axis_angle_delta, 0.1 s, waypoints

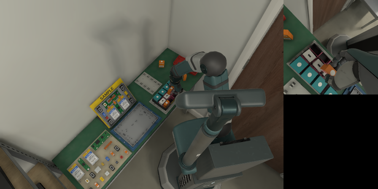R 445 136 944, 46 42 -79, -57 -54 -62, 14, tips 17 46 120, 23 74 101, 5 77 107. Base. Camera -238 381 2134, 49 -4 -87, -16 -99 -5

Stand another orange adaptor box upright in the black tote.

position: -3.4 0.1 0.0; rotation: -0.59 0.81 -0.02 0.2; gripper: 0.0; thumb: 0.1 0.8 -0.4; index: 0.0 -0.1 0.0; middle: 0.0 -0.1 0.0
base: 0.1 0.0 0.0
